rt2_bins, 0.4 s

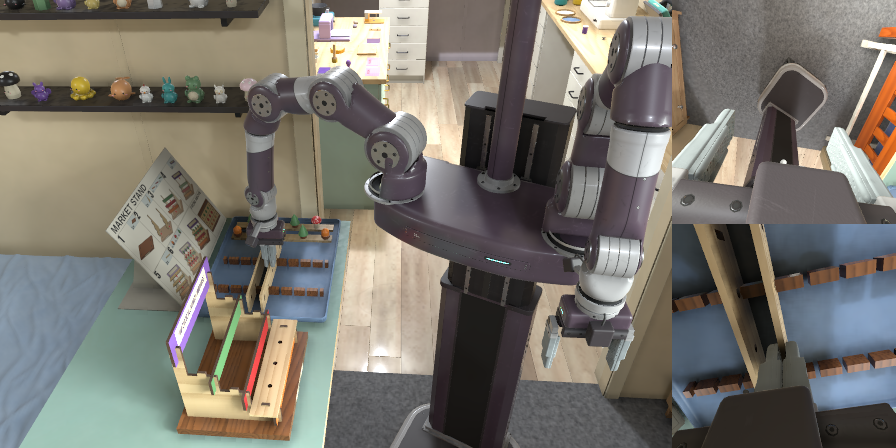R 78 -550 69, 0 1 -100, -42 91 0, 6. L 268 251 313, 0 0 -100, 43 -90 0, 94. Base. Camera 999 246 1054, -69 -43 -59, -51 86 -4

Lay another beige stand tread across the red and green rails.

0 129 130 150 127 128 128 255 128 128 128 128 128 128 0 128 128 128
